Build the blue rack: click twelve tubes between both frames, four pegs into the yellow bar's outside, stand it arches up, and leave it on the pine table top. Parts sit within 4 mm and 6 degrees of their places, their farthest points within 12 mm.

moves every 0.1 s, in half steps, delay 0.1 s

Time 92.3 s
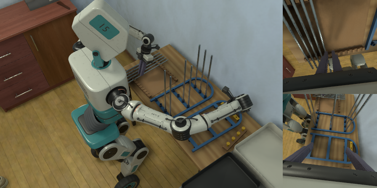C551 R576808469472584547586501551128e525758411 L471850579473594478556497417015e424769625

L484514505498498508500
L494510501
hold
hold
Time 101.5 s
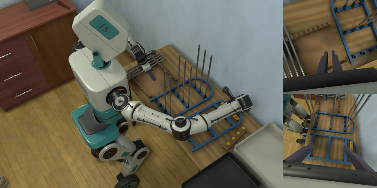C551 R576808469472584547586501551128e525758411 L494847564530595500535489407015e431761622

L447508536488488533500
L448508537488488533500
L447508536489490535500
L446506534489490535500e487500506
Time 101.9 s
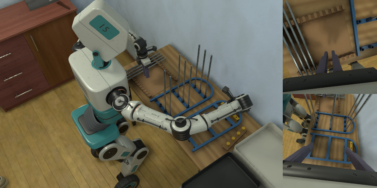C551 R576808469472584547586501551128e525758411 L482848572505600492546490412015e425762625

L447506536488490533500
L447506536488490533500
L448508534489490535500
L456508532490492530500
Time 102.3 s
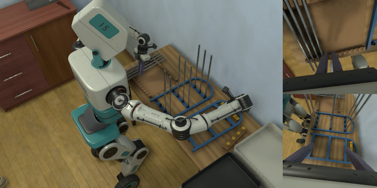C551 R576808469472584547586501551128e525757411 L471849580480596482554495416015e421763627

L464512525491494524500
L475514516496496517500
L488514507498498508500
L497510502
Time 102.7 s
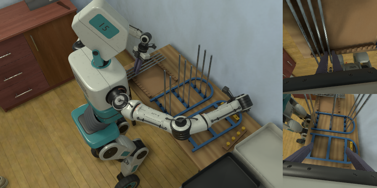C551 R576808469472584547586501551128e525757411 L464852585466591476558500419015e420766627

hold
L500500500
hold
L501502502
L501510502
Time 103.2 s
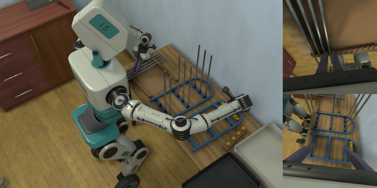C551 R576808469472584547586501551128e525757411 L463853585466591475558500419015e420767627

L501520502
L499530503
L499536503
L500530500
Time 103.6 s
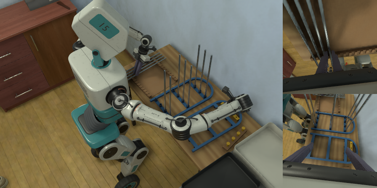C551 R576808469472584547586501551128e525757411 L463858586466591475558500419015e421769627

L500518500
L500508500
hold
L502500499
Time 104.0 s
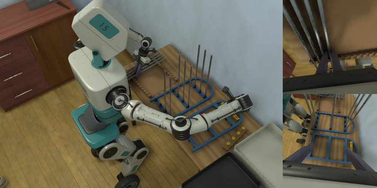C551 R576808469472584547586501551128e525757411 L463862586466591475558500419015e422771626

L502500499500500500485
hold
hold
hold
hold
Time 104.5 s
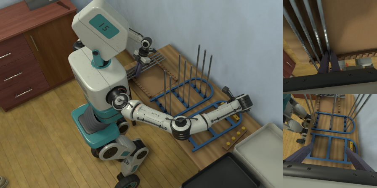C551 R576808469472584547586501551128e525757411 L464862585466591475558500419008e422772626

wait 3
L500488500
L502474499
L506460494499504494500
L510452486498508489500
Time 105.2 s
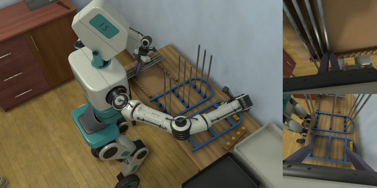C551 R576808469472584547586501551128e525757411 L464858585466591475558499418008e421770626

L516456476498514482500
L522462467497518476500e484476505
L524466464495520473500e486478504
L526468463494522471500
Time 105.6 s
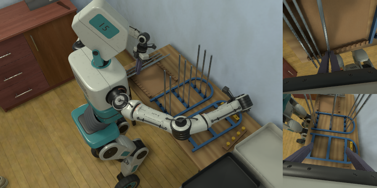C551 R576808469472584547586501551128e525757411 L468848579478595477547489412008e418765628

L526470463494522471500
L526472463495520473500
L526476463495520473500
L527478460494520471500
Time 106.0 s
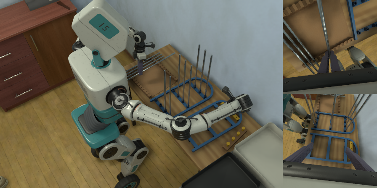C551 R576808469472584547586501551128e525757411 L474842571495597475529478407008e415763628

L525478461495520470500
L526480463495520470500
L527482460494520471500
L527482460494520471500e492500503
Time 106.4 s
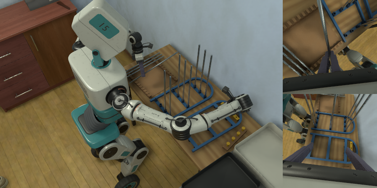C551 R576808469472584547586501551128e525757411 L480837562513595471507470405008e413763629

L527482460495520470500
L527484460495520470500
L526484458494520471500
L526484458494520471500
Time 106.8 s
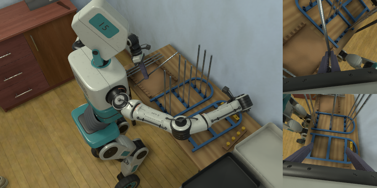C551 R576808469472584547586501551128e525756411 L485834553529589464485467407008e412764629

L526482458495520470500
L526482458495520470500
L527482457495520470500
L527484457494520471500
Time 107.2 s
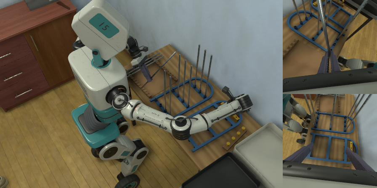C551 R576808469472584547586501551128e525756411 L491830544542579456464470412008e413768629

L525484456494520471500e510512496
L523484457495520470500e510516496
L525486456495520470500e513522494
L525488456495518470500
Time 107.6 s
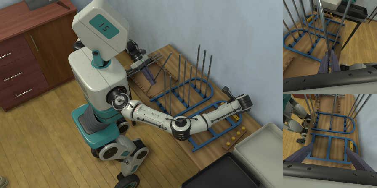C551 R576808469472584547586501551128e525757411 L497826534551567445444477420008e415772628

L525492456496518472500
L526496458495520470500
L526502458495520470500
L523506462496518472500
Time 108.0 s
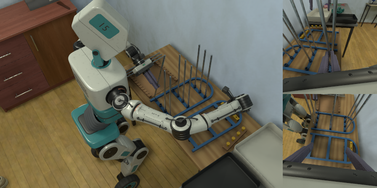C551 R576808469472584547586501551128e525757411 L503825524555552435429489431008e419777626

L518514468498514478500
L512520478498510485500
L507518489499506491500
L502514496
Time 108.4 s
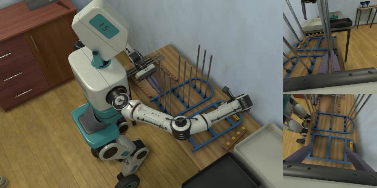C551 R576808469472584547586501551128e525757411 L506828518556543429421499438008e423784624

hold
L501502502
hold
hold
L497506499
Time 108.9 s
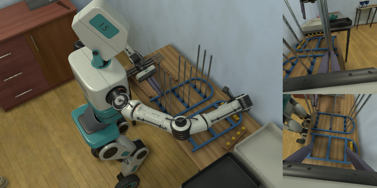C551 R576808469472584547586501551128e525757411 L506830518556543429421500439008e423785623

L497514499
L499522498
L499528498
L498532501
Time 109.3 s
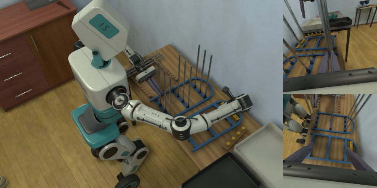C551 R576808469472584547586501551128e525757411 L506833517556543429421500439008e423787623

L499532503501500502500
L499528503503498505500
L498526504
L496528505
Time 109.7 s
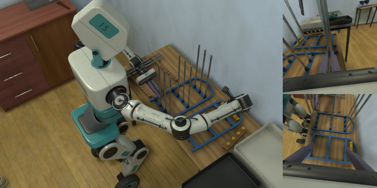C551 R576808469472584547586500551128e525757411 L506837517556542429421500438008e423790622

L498528504504500507500
hold
hold
L499514503502500503500
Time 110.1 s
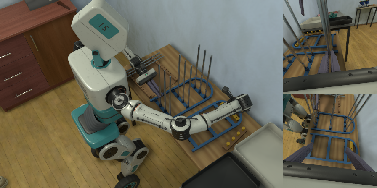C551 R576808469472584547586500551128e525757411 L506837517556542428421500438008e423789622

L500502500500500500510
L500500500500500500507
hold
hold
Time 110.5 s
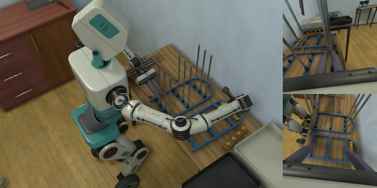C551 R576808469472584547586501551128e525757411 L506837518556542428421500438016e423790622

hold
hold
L493500511
L483500525501498502500
L474502537501494509500
